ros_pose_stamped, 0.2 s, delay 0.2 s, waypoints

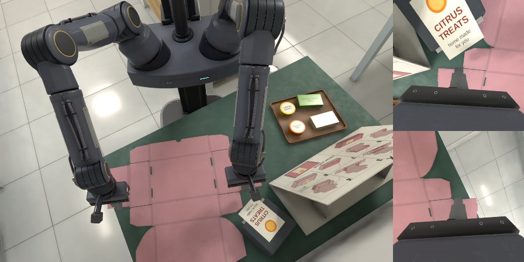R 611 -278 61, 13 -5 -99, 0 -100 5, 0. L 609 134 61, 13 5 -99, 2 -100 -5, 0. Base. Camera 835 21 886, -48 -2 -87, 11 99 -8
right_pose: {position: {x: 0.6113, y: -0.2782, z: 0.0615}, orientation: {x: 0.998, y: 0.001, z: 0.066, w: 0.024}}
right_gripper: {position: 0.0000}
left_pose: {position: {x: 0.6094, y: 0.1342, z: 0.0613}, orientation: {x: -0.997, y: -0.008, z: -0.067, w: 0.024}}
left_gripper: {position: 0.0000}
base: {forward: 0.0000, left: 0.0000, turn_left: 0.000}

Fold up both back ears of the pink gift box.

right_pose: {position: {x: 0.6214, y: -0.2784, z: 0.0137}, orientation: {x: 0.997, y: 0.001, z: 0.069, w: 0.024}}
left_pose: {position: {x: 0.6174, y: 0.1345, z: 0.0131}, orientation: {x: -0.997, y: -0.006, z: -0.068, w: 0.026}}
base: {forward: 0.0001, left: 0.0000, turn_left: 0.000}
